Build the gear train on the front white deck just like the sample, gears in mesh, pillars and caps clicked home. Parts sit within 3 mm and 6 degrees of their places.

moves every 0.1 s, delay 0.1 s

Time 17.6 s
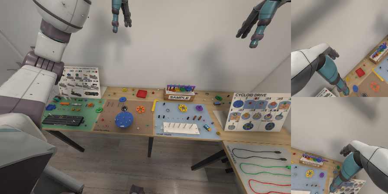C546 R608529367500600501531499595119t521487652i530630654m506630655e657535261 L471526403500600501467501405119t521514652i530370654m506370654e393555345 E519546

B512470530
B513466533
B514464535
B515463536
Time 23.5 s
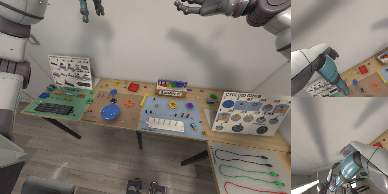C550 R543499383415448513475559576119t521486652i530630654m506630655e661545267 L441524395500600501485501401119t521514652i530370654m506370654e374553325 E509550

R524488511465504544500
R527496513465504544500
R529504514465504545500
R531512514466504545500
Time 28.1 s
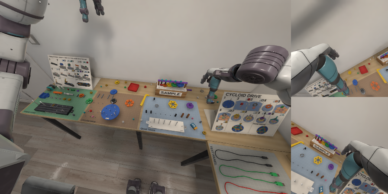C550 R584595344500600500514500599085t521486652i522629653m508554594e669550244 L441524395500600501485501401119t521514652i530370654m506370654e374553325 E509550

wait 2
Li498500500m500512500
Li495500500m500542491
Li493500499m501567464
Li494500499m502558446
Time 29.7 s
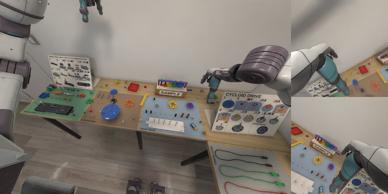C550 R584595345500600500514500599084t522487652i522627653m508554593e669550244 L441524395500600501485501401083t522513652i522373653m508446593e373553324 E509550

R502509499500505500500t500508501i500486501 L492511495t500492501i500514501e480496483
R502516498500508500500t500509501i500489500 L486520492t500491501i500511500e470497474
R503523498500512500500t500510500i500490500 L478530489t500490500i500510500e462501465
R505527498500515499500t500510500i500490498 L473535486t500490500i500510498e461508459
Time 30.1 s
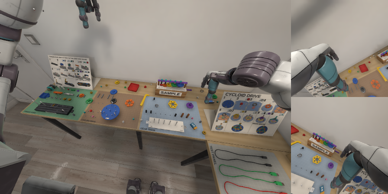C550 R585601344499600500525500597064t522498653i522610654m508554593e669552245 L436532393499600501485501401064t522502653i522390654m508446593e362552315 E509550

R506532498500517499500t499511500i500489492 L469542484t500489500i500511493e462513455
R507533498500518499500t500511500i502489487 L468543483t500489500i501510487
R507536497500519500500t500510497i503491484 L468544483t500490497i502509484
R507535497500519499500t501510490i502492489 L469544483t501490490i503509488
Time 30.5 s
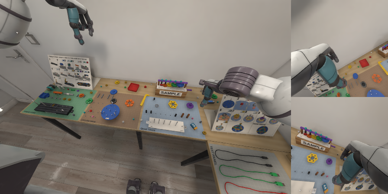C550 R587614343499600500548500588042t522512653i524594641m508554593e667558248 L424549386500600501485501401042t522488653i523405641m508446593e348556295 E509550

R507536497499519499500t502511483i501491495 L469544482t502489483i502509494
R507536497499518499500t502509484i501490499e492516514 L469545482t502491484i502510499
R507535498500519499500t501509490i501494500e492516513 L468544483t501492490i501505500
R507535498500519499500t500509496i500496500e491518514 L468544483t500491496i500504500
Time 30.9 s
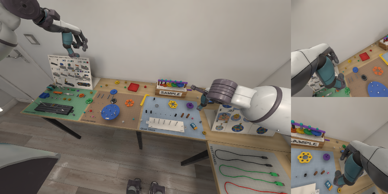C550 R591629343499600500569500572024t524524635i525584636m508554593e664565253 L411568379500600501485500401024t524476635i526416635m508446593e335551271 E509550

R507536497500519499500t500509499i500498500e491521513 L468545483500499500500t500491499i500502500
R507536497500518499500e491521512 L469545483t500493499
R507535498500517499500e490520511 L469544483t500497500
R506536498499516500500t500502499e490520510 L468545483t500499500
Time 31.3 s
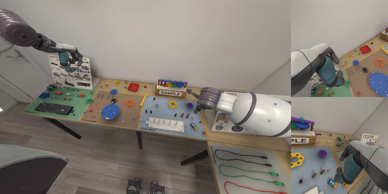C550 R593643342500600500586500552014t524533634i526582636m508554593e661573258 L399586372499600500485500401014t524466633i526418635m508446593e330533251 E509550

R505537498499513499500t500498499i500498499e491519508 L467545483t500503500i500501500
R503535499500510499500t501500499i501496499m500500498 L467545483t500499499i500503499m500500498
R502530499500506499500t500501500i500500499m501500500 L468545483t500500499i500501500m500499500
R501524499i500499500 L468545483t500497499i500502499m500500499e501486484
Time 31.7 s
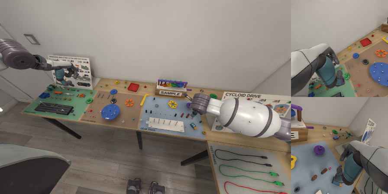C550 R595658341500600499592500538013t524534633i526580635m508554592e657581260 L386604365500600500486500401013t524466633i526420635m508446592e330520240 E509550

R501515500i500502500m500500501 L468545483t500499500i500498500m500500501
R500508500501500500500 L469545483
L469545482
L469545483
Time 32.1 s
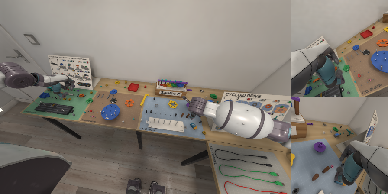C550 R595662341500600500593500538013t524535633i526581635m508554593e657583260 L373623358500600500486500401013t524465633i526418635m508446593e331517237 E509550

L469545483
L468545483
L470545483
L472544485
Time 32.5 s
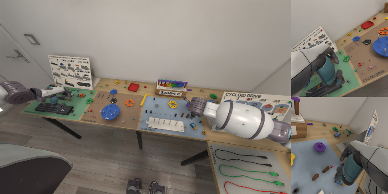C550 R595662341500600500593500538013t524535633i526581635m508554593e657583260 L360641351500600501486501401013t524465633i526418635m508446593e331518238 E509550

L478544488
L483541491
L490534495
L495525498
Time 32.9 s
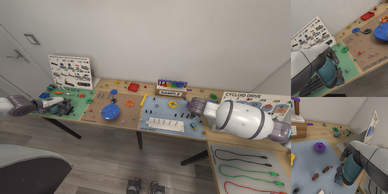C550 R595662341500600500593500538013t524535633i526581635m508554593e657583260 L353658347500600501486501401013t524465633i526418635m508446593e330525241 E509550

L498515499
L499508500
hold
hold
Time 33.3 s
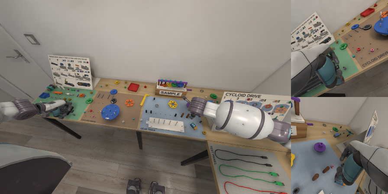C550 R595662341500600500593500538013t524535633i526581635m508554593e657583260 L353662347500600501486501401013t524465633i526418635m508446593e329528242 E509550

hold
R500501501500499500500
R500503502500496500500t500503499i500498499m500500499
R502507504500491500500t500501500i500499500m500500501
R503510505500487500500t500501500m500499500
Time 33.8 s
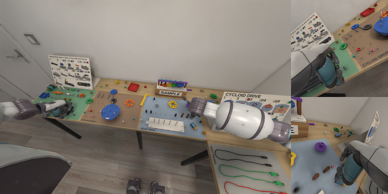C550 R595663342500600500590500543011t524536633i526580634m508554592e657582259 L353662347500600501486501401013t524465633i526418635m508446593e329528241 E509550

R504515506500485500500t500503499i500497499m500500498
R503520506500486500500t501506498i501494498m500499496e504497494
R502526504500490501500t500500501i500500501m500500501e501502497
R501529502t500499501i500501501m500500502e498507499
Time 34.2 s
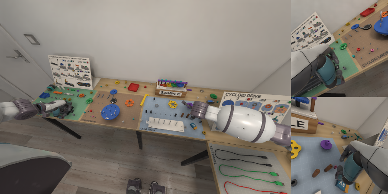C550 R596671344501600499581500559005t524540632i527577634m509553590e658582257 L353662346500600501486501401013t524465633i526418635m508446593e329528241 E509550

R500525500t499497502i499503502
R500517500501499500500t500498500m500501501
R500511499t500499500
R500506499
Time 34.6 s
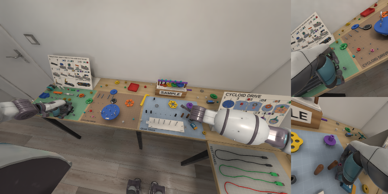C550 R597678345500600500580500560009t524537633i526579634m509554593e657584257 L353662347500600501486501401013t524465633i526418635m508446593e329528242 E509550

hold
hold
hold
Ri499501502
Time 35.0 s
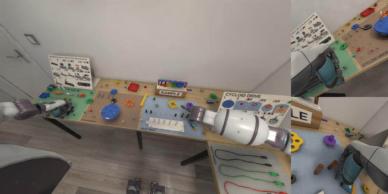C550 R597678345500600500580500560009t524537633i526579634m509554593e657585257 L353662346500600501486500401013t524465633i526418635m508446593e329528242 E509550

Rt500501501i500500502
R499503500t500505501i500497502
R498500500
R498500500t500504500i500496501
Rt500503500i500496501
Ri500495501
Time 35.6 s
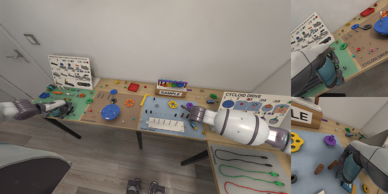C550 R596678345500600500580500560003t524542633i527575635m509554593e657585257 L353662346500600501486500401013t524465633i526418635m508446593e329528241 E509550

Rt500503500i500495501
Rt500499499i500500499
Rt501502498i501499498m500500498
Rt501503498i501498498m500499496
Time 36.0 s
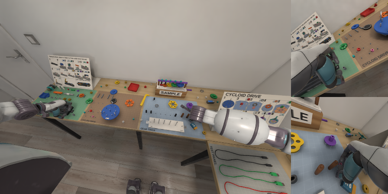C550 R596678345500600500580500560001t524542634i527573635m509555593e657585257 L353662346500600501486501401013t524465633i526418635m508446593e329528241 E509550

hold
Rt500503499i500497500m500500496
R500499500i500497499m500500496
R500495500t500503499m500500496
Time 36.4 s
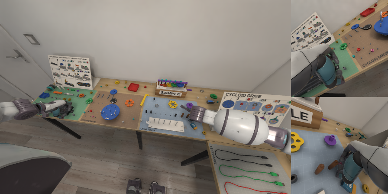C550 R596678345500600500580500560000t524543633i527572635m509554588e657585257 L353662346500600501486501401013t524465633i526418635m508446593e329528241 E509550

R501489500t501504499m500500496
R500474501i501497499m500500496
R500462500m500500496e507483499
R500461500e507482499
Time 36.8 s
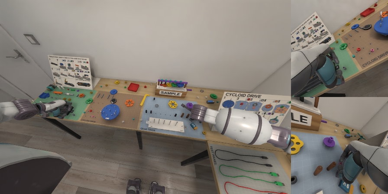C550 R596670345500600500580500560000t524544633i527572635m509554583e659581256 L353662346500600501486501401013t524465633i526418635m508446593e329528241 E509550

R500470500i500496499m500501497e505486499
R500483500
hold
hold
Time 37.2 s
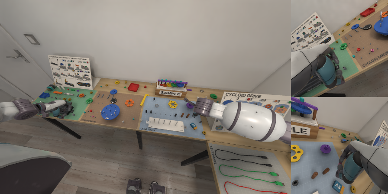C550 R596660345500600500580500560000t524544633i527572635m509555579e660577256 L353662347500600501486501401013t524465633i526418635m508446593e329528242 E509550

hold
R500498501t501504498i501496498m500501499
R499496500t501505498i501495497
R495491499500499500500
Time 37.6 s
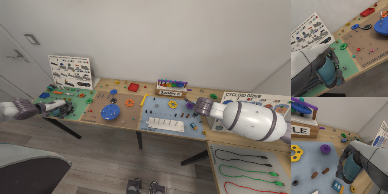C550 R596659345500600500580500560000t524544633i527572635m509556579e660577256 L353662347500600501486501401013t524465633i526418635m508446593e329528241 E509550

R491487498500497500500t501506497i501494497
R482485496500493500500
R472486494500489500500
R461491492500486500500e495502511
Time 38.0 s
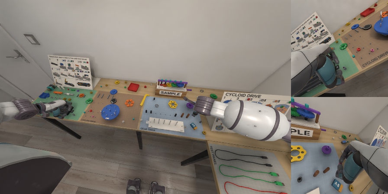C550 R591654343500600500575500566000t524544633i527572635m509556578e660576257 L353662347500600501486501401013t524465633i526418635m508446593e329528241 E509550

R455496491500484500500e493505514
R452499489500482500500e491507516
R451501489499481500500e490510516
R451500489500481501500e489510517
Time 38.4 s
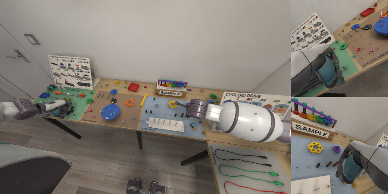C550 R573653339501600500558499581000t524544633i527572635m509556578e656579264 L353662346500600500486500401013t524465633i526418635m508446593e329528242 E509550

R451500489500482501500e488510518
R451501488500482501500e486510519
R451500489500482501500e485510520
R455502490500483501500e485510519
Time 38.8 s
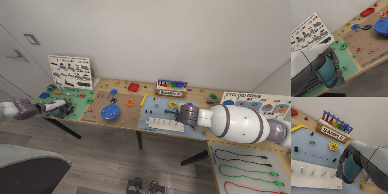C550 R552652335501600500535499594000t524544633i527572635m509556578e650583272 L353662347500600501486501401013t524465633i526418635m508446593e329528242 E509550

R461504491499485501500e486510517
R471504494500489501500e489507513
R480505495500492500500
R489505497
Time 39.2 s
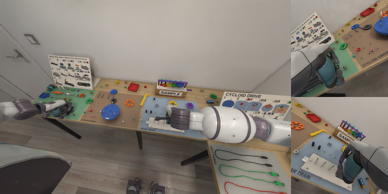C550 R538654331501600500517500599000t524544633i527572635m509556578e645587278 L353662346500600501486501401013t524465633i526418635m508446593e329528241 E509550

R496502499500498501500
R500501500
hold
hold
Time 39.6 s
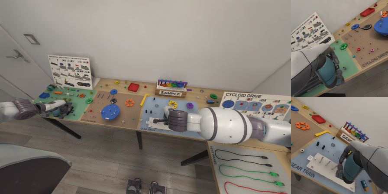C550 R536655331500600500514500599000t524544633i527572635m509556578e645587278 L353662346500600501486501401013t524465633i526418635m508446593e329528241 E509550

hold
R500505503
R500509505
R500509504
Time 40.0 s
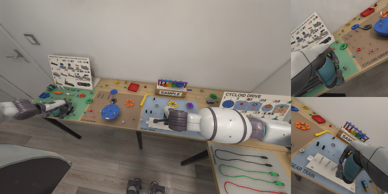C550 R536657332500600500514500599000t524544633i527572635m509556578e645588278 L353662346500600501486501401013t524465633i526418635m508446593e329528241 E509550

hold
R500503500
R500505500
R500507500
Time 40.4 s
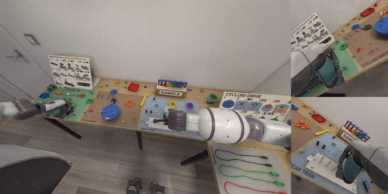C550 R536659332500600500514500599000t524544633i527572635m509556578e644589278 L353662346500600501486501401013t524465633i526418635m508446593e329528241 E509550

R500506500
Rt501505499
hold
hold
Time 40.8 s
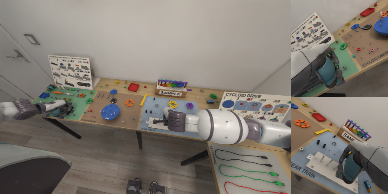C550 R536660332500600500514500599000t524544633i527571635m509556578e644590277 L353662346500600501486500401013t524465633i526418635m508446593e329528241 E509550

hold
R500506500
R500513500
R500522500e497507499
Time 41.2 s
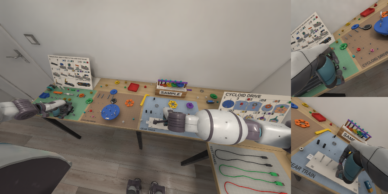C550 R536662332500600500514500599000t524543633i527571635m509556578e644591277 L353662346500600501486501401013t524465633i526418635m508446593e329528242 E509550

R500527500e496508499
R500527500
R500524500
R500517500
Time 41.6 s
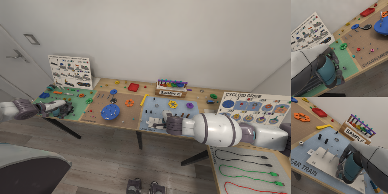C550 R536673332500600500514500599000t524543633i527571635m509556578e642594276 L353662346500600501486501401013t524465633i526418635m508446593e329528241 E509550

R500510500
R500504500
hold
hold
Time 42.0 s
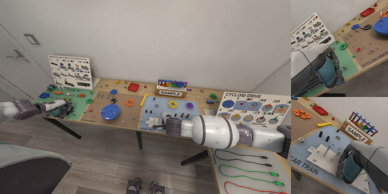C550 R536675332500600500514500599000t524543633i527571635m509556578e642596275 L353662347500600501486501401013t524465633i526418635m508446593e329528241 E509550

L501502501t500499500i500501500
L501504503499499500500
L502509508t500496499i500504499m500500498
L503515511t500500501i499500500m500500501
L504522511t500498499i500503499m500500499
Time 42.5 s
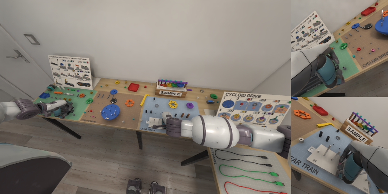C550 R536675332500600500514500599000t524543633i527571635m509556578e642596275 L353665348500600500487500401010t524463632i526420635m508446592e329532244 E509550

L502525509t500501501i500500501m500500501
L501525505t500500499i500501500
L500523502t500497499i500503499m500500498
L500518500t500500501i500499500m500500501
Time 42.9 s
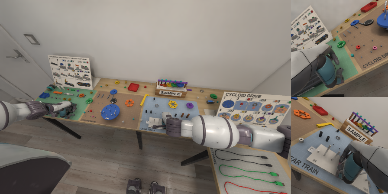C550 R536675332500600500514500599000t524543633i527571635m509556578e642596275 L354675351500600499487499401009t524463633i526421635m508446593e329540249 E509550

L500511500i500499501m500500501
L499506500
L500503500t500501500
L500503500
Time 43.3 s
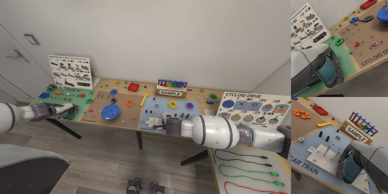C550 R536675332500600500514500599000t524543633i527571635m509556578e642596275 L354678351500600500487500401009t524463634i526421635m508446593e329542250 E509550

hold
hold
L500501499t500498500i499500501
L500499499t500495500i500504501
hold
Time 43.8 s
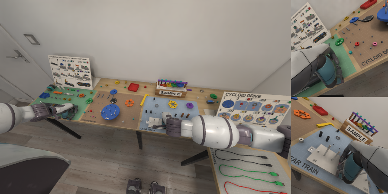C550 R536675332500600500514500599000t524543633i527571635m509556578e642596275 L354678351500600500487500401007t524462633i526422635m508446593e329542250 E509550

Lt500496500i500505500
Lt500497500i501505500
Li501505500
Lt500502500i500501500
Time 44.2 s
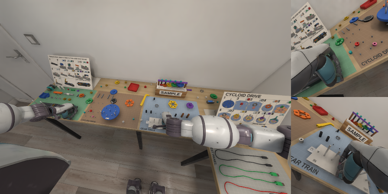C550 R536675332500600500514500599000t524543633i527571635m509556578e642596275 L354678351500600500487500401001t524458634i527428636m508446593e329542250 E509550

Lt500500499i500501499m500500499
Lt501497498i500502498m500501496
hold
Lt501496499i501503499m500500496
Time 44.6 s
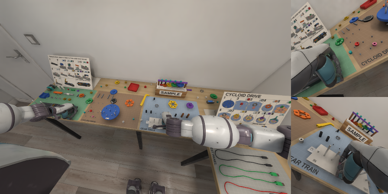C550 R536675332500600500514500599000t524543633i527571635m509556578e642596275 L354678351500600500487500401000t524458633i527428635m509446590e329542250 E509550

L500499500m500500496
L500495500m500500496
L500488500i500503499m500500496
L500474500m500500496
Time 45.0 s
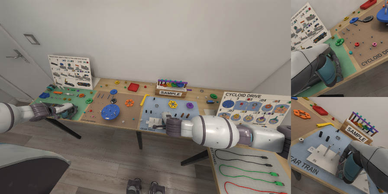C550 R536675332500600500514500599000t524543633i527571635m509556578e642596275 L354676351500600500487500401000t524457633i527429635m509446585e329540249 E509550

L500461500t500497499i500504499m500500496
L500460500
L501470500m500499498e500482489
L501484500
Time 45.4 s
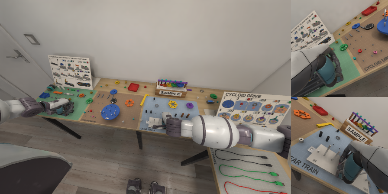C550 R536676333500600500514500599000t524543633i527571635m509556578e642596276 L354662351500600500487500401000t524457633i527429635m509446581e329531244 E509550

hold
hold
hold
R500500500t501505498i501496498 L500498500t501496499i501504498m500499499
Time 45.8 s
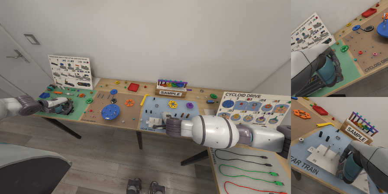C550 R536676333500600500514500599000t524543633i527571635m509556578e642596275 L354660351500600500487500401000t524457633i527429635m509445580e329530243 E509550

Rt500502499i500499499 L500494500t501494498i501506497
Rt500499500i500501500 L501486500
L504479500t501494498m500500499
Rt500499500i500501500 L513475498i501506497
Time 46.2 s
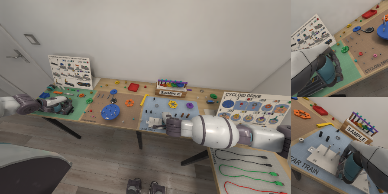C550 R536676332500600500514500599002t524542634i527572635m509556578e642596275 L355655351500600500487500401000t524457633i527429635m509444579e330527242 E509550

R500500500t500499500i500501500 L524475497
R500498500t500497500i499503500 L537481496
R500494500t500493500i499507500m500499504 L547489495
R500486501t500495500i499506500m500498508 L554496494
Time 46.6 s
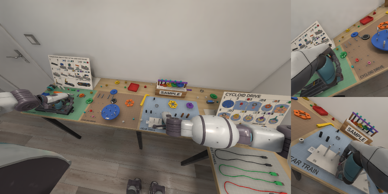C550 R536675333500600500514500599007t524539633i526576635m509556579e642595276 L368647350500600500487500401000t524457633i527429635m509444579e329525239 E509550

R500477501t500498500m500498509e504489505 L557498494501500499500
R501466501m500500509e506484506 L559500494
R504459500e508480504 L559500494
R512459500m500501504e513477497 L560500494501501500500
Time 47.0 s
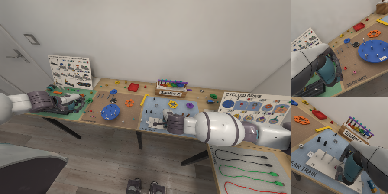C550 R537662332500600500514500599010t524537633i526580635m509554591e645590277 L392647347501600501487501401000t524457633i527429635m509444579e329532242 E509550

R521465500m500500502e518475489 L560500493
R533475499e525474477 L560501493
R543481499m500500501e529471466 L560500493
R550488499e531470457 L560500494501500500500
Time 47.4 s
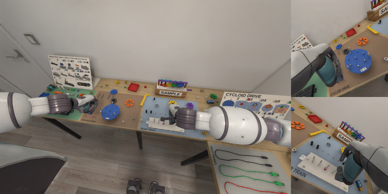C550 R549650332500600500514500599010t524537633i526580635m509554592e655579268 L416647344500600501486501401000t524457633i527429635m509444579e330543252 E509550

R553490499e529470452 L560499493
R554492498e526471450 L560500493
R554492499500501500500e523471451 L560500494
R554492499e519471451 L560501494
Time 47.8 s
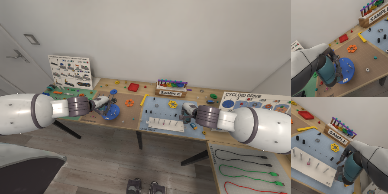C550 R571646332500600500514500599010t524537633i526580635m509554593e666567249 L441646342501600502486503401000t524457633i527429635m509444579e335559268 E509550

R554492499e516472452 L560501493501501500500e527542546
R555491499 L559500493e532542547
R554493499 L559500493501500500500e538544547
R552492499 L560500493e543545546
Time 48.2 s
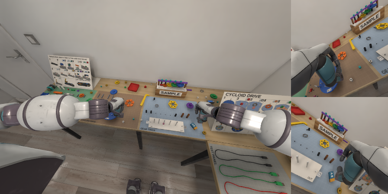C550 R593643331500600500514500599010t524537633i526580635m509554593e671556229 L465646339501600503486504401000t524457633i527429635m509444579e348576287 E509550

R549492499 L560500493e549544545
R541494499 L560501493e553542543
R531496499 L560500493501500500500e557539541
R519497500 L560499494e560535537
